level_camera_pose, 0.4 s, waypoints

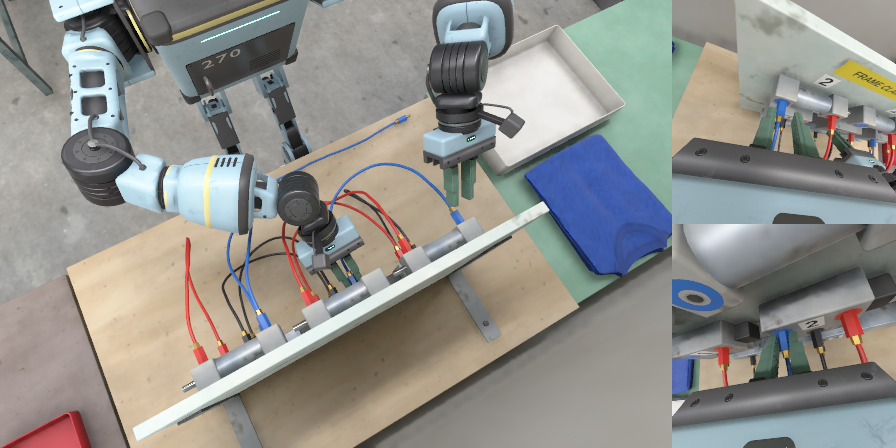R 53 783 140, 46 72 -51, -85 21 -48, 15. L 229 644 259, 18 74 -65, -86 -21 -47, 23. Base. Camera 1853, 3 95 30, 100 -3 0
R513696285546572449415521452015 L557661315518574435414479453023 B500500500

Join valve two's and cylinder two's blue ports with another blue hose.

R514697284546572448414521453000 L558661314518573435414479453023 B500500499
